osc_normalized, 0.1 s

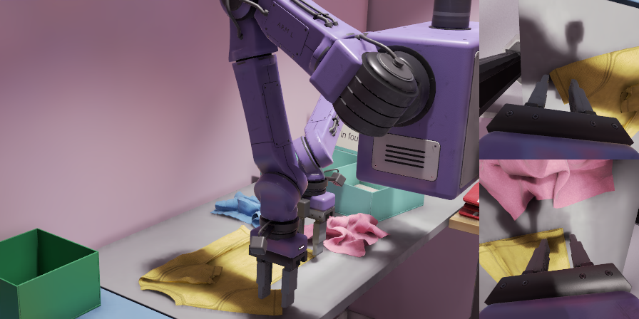R 319 -39 30, 0 0 -100, -100 5 0, 41. L 255 191 31, 0 0 -100, 100 -4 0, 41. Base. Camera -324 1159 625, 54 -79 -29, -82 -57 2

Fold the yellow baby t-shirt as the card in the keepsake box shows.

[-0.006, -0.002, -0.013, 0.000, 0.000, 0.000, 0.14, -0.007, 0.005, -0.012, -0.014, -0.004, -0.014, 0.13, 0.000, 0.000, 0.000]
